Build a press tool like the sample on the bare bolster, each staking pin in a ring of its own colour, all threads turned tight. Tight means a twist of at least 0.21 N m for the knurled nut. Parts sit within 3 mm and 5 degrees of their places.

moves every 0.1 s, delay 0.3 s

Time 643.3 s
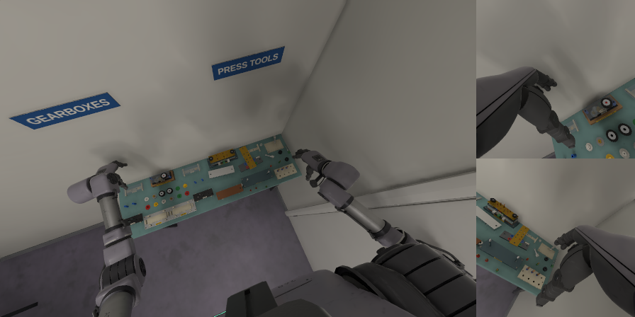C569 R572676307500600500466500594096t515488623i526605624m505606625r484606622l460602603e626621217 L362688301500600500534500406096t515512623i526395624m505394625r484394622l460398603e417638213

hold
R497505503502500498500 L507500498501501500500
R491513507504501495500 L517500494502503501500
R482522511507502492500 L525501490503505501500
R476529514509502490500 L528500489503506501500
R473533517510502488500 L530498488504506501500
R472535518510503486500 L533497487504505501500
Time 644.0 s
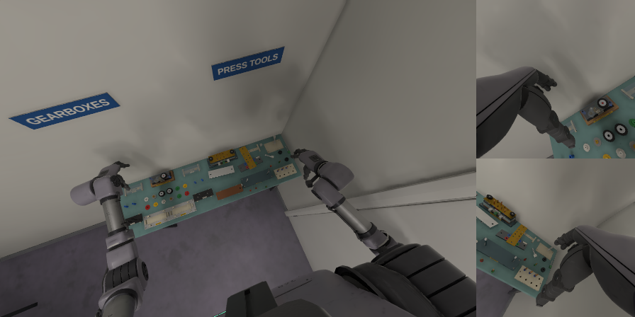C569 R569679309504600504467498594096t515488623i526605624m505606625r484606622l460602603e617629213 L366688299499600502532502405096t515512623i526395624m505394625r484394622l460398603e418640210

R471536519510503485500 L535496484504505500500
R471537519511503485500 L536493484505506500500
R474533517510502487500 L534491483505506499500
R479527513508501490500 L534490482505505499500
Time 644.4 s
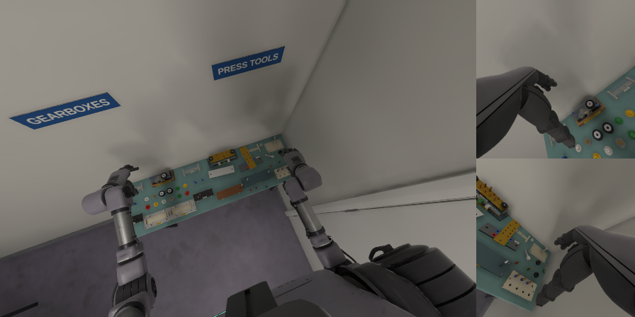C569 R560692317521596516469491595096t515488623i526605624m505606625r484606622l460602603e579648208 L379687294498600508524508403096t515512623i526395624m505394625r484394622l460398603e424645199

R487517509505500494500 L533489482504504499500
R495508504 L532488482504504499500
L529487482504504499500
L527486482504504499500
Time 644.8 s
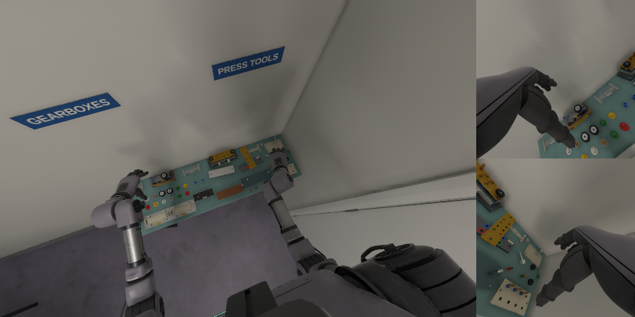C569 R550704324537589526470485594096t515488623i526605624m505606625r484606622l460602603e559650211 L393683287498599515517515403096t515512623i526395624m505394625r484394622l460398603e431648186

L524486484504504499500
L522486485503503499500
L516490489502502499500
L508495494
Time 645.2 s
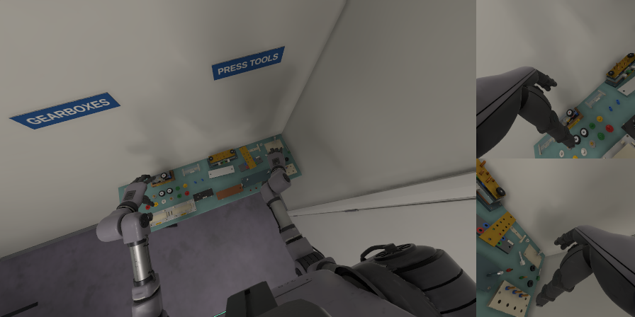C569 R550705324538588527470484594096t515488623i526605624m505606625r484606622l460602603e558650212 L405678280500598520512520403096t515512623i526395624m505394625r484394622l460398603e438648175

hold
hold
hold
hold
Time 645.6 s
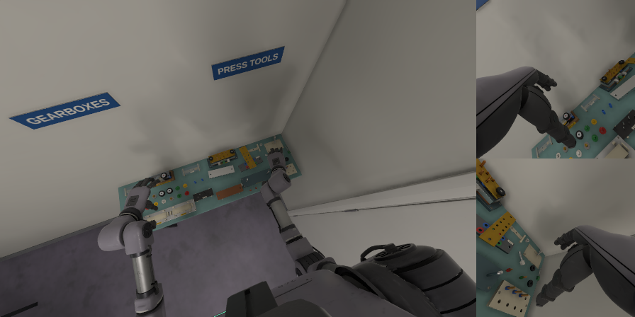C569 R550705324538588527470484594096t515488623i526605624m505606625r484606622l460602603e558650212 L410674277501597523510523403096t515512623i526395624m505394625r484394622l460398603e441648169

Rr501492501l500499501
Rr503462496l504480506
Rr505438470l511449497
Rr504449450l512440470
Rr501475455l507462452
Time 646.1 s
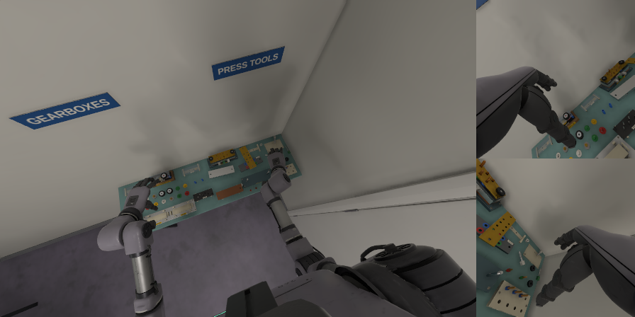C569 R550705324538588527470484594096t515488623i526605624m505606625r484600623l461600604e558650212 L410674277501597523510523403096t515512623i526395624m505394625r484394622l460398603e441648169

Rr500495478l502488465
Rr500499493l500500486
Rr500501495l500500495
R500496500l500501497
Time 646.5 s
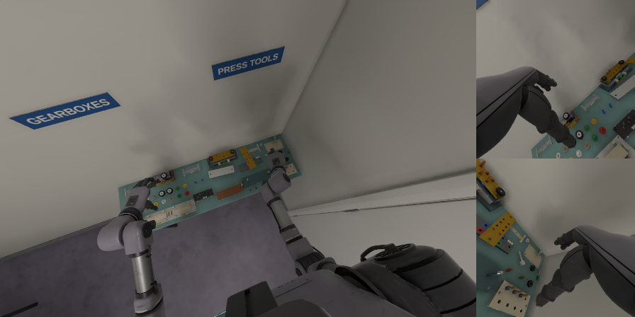C569 R550705324538588527470484594096t515488623i526605624m505606625r489539573l473536568e558650212 L410674277501597523510523403096t515512623i526395624m505394625r484394622l460398603e441648169

R500489500l500501498
R499487500
R499492500
hold
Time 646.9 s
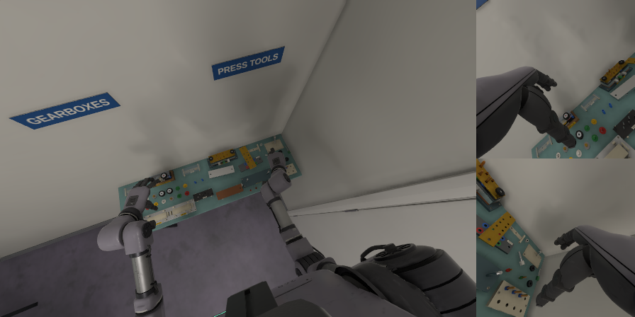C569 R550704324538588527470484594096t515488623i526605624m505606625r489540566l473537560e558650212 L410674277501597523510523403096t515512623i526395624m505394625r484394622l460398603e441648169

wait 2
B500506500
B501517500
B502531500
B502543500
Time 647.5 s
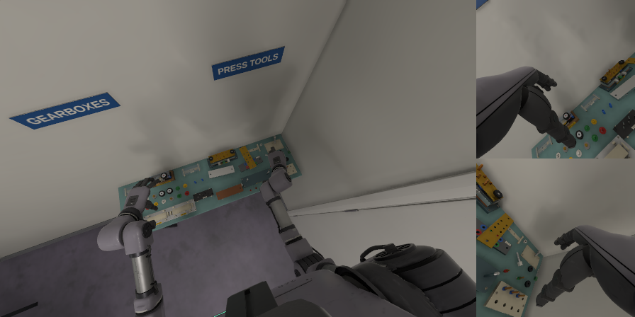C569 R549701324538588527470484594096t515488623i526605624m505606625r489540566l473538560e557650211 L410674277501597523510523403096t515512623i526395624m505394625r484394622l460398603e441648169

B502552501
B503560501
B503566501
B503570500
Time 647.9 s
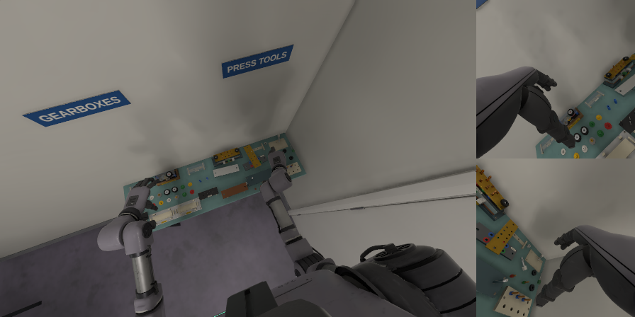C568 R551701329538588527469484594096t515488623i526605624m505606625r489540566l473538560e559650216 L412674281501597523510523403096t515512623i526395624m505394625r484394622l460398603e442648173

B503570500
B503567500
B503561501
B503554501
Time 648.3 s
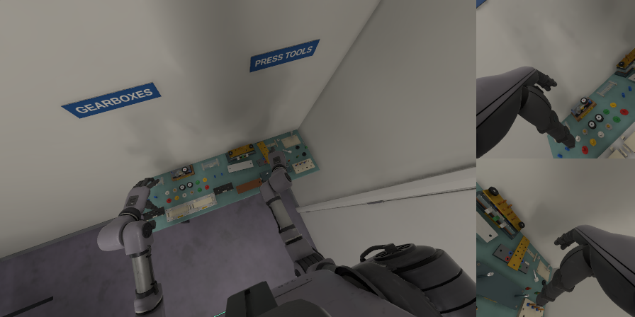C570 R548703322538588527470484594096t515488623i526605624m505606625r489540566l473538560e554652209 L408676275502597523509523403096t515512623i526395624m505394625r484394622l460398603e438650167

B502544500
B502534500
R502500500 B501521500
B501510500
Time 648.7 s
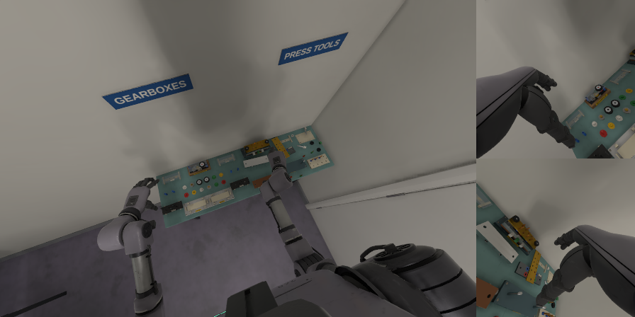C568 R552703322538588527470484594096t515488623i526605624m505606625r489540566l473538560e559652209 L412676275502597523509523403096t515512623i526395624m505394625r484394622l460398603e442649167

hold
hold
hold
L500500500
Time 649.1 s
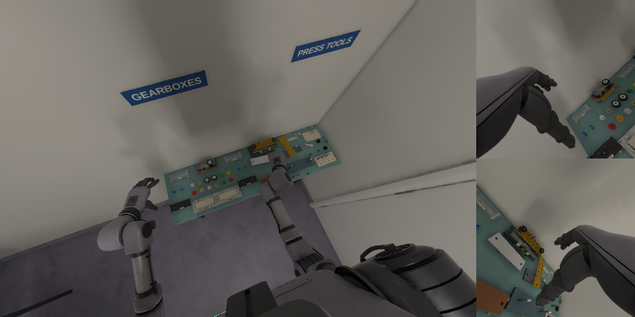C568 R549701326538588527470484594096t515488623i526605624m505606625r489540566l473538560e556650213 L409674278501597523509523403096t515512623i526395624m505394625r484394622l460398603e440648170

hold
hold
R500502500 L500502500
R500507500e500507500 L500507500e500507500
R500514500e500515500 L500514500e499515500
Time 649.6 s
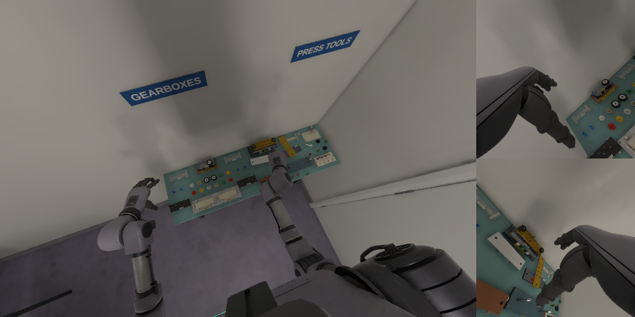C568 R549701326538588527470484594096t515488623i526605624m505606625r489540566l473538560e557650213 L410674278501597523510523403096t515512623i526395624m505394625r484394622l460398603e440648170

R500522500e500522500 L500522500e500522500
R500527500e501523501 L500526500e501523500
R500528500e501523501 L500528500e502523499
R500524500e500522500 L500525500e501522499
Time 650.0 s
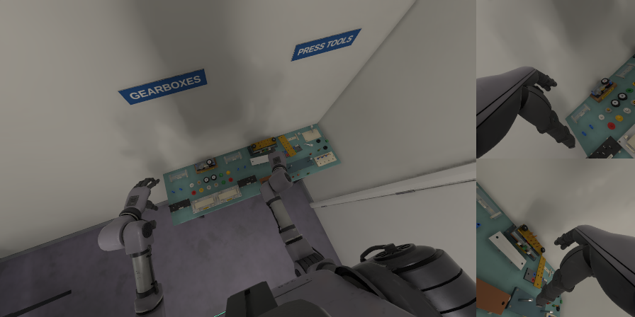C568 R549703326538588527469484594096t515488623i526605624m505606625r489540566l473538560e557651213 L410676278501597523510523403096t515512623i526395624m505394625r484394622l460398603e441649170

R500522500e500522500 L500523500e500522500
R500520500e500522500 L500520500e499521500
R500522500e500522500 L500521500e500522500
R500523500e500523500 L500522500e500523500
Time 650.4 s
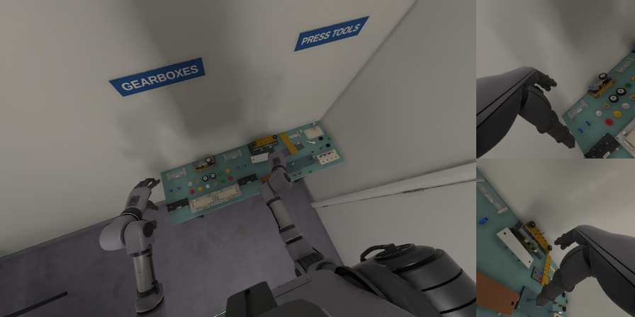C569 R550705323538588527471484594096t515488623i526605624m505606625r489540566l473538560e556652210 L410678277502597523508523403096t515512623i526395624m505394625r484394622l460398603e440649169

R500522500e500523500 L500522500e500523500
R500521500e500522500 L500521500e499522500
R500519500e499522499 L500519500e498522500
R500513500e499519499 L500513500e498519500
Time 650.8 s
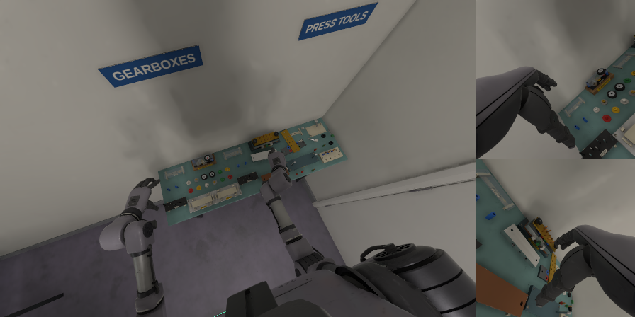C569 R552706325538588527470484594096t515488623i526605624m505606625r489540566l473538560e559653212 L412679277502597523509523403096t515512623i526395624m505394625r484394622l460398603e443651170

R500505500
hold
hold
hold
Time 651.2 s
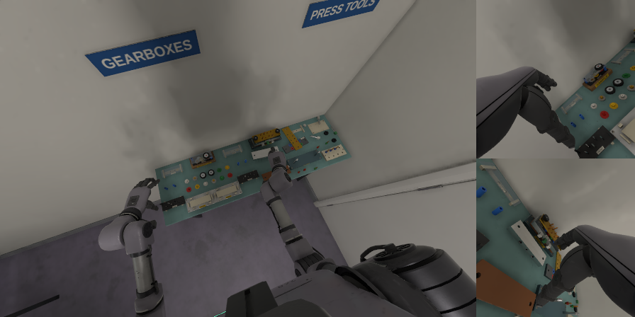C569 R551702330538588528469484594096t515488623i526605624m505606625r489540566l473538560e559651217 L412675281501597523510523403096t515512623i526395624m505394625r484394622l460398603e443649174

hold
R503499496496499505500t500502501i500498501m500498500
R506499492492498511500t500506501i499495501m500494500
R508499490490498514500t500508501i499492501m500491500
